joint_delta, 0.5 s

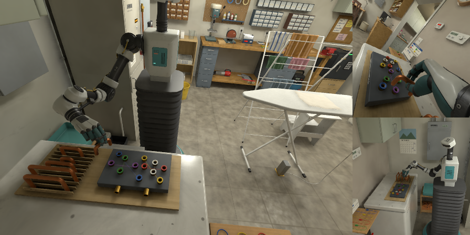R joints 28 24 95 78 -77 -48, 564 -188 157, 27 44 -86, 43 74 51, 10, tips 15 35 124, 24 60 125, 6 59 125, -10 43 56, -22 42 51. Torso joints 390. Base. Camera 1041 118 695, -79 1 -61, -5 100 8

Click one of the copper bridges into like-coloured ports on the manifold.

R675391248505303311490t502521492i498490496m499488494r500499500l501500500 B500500500
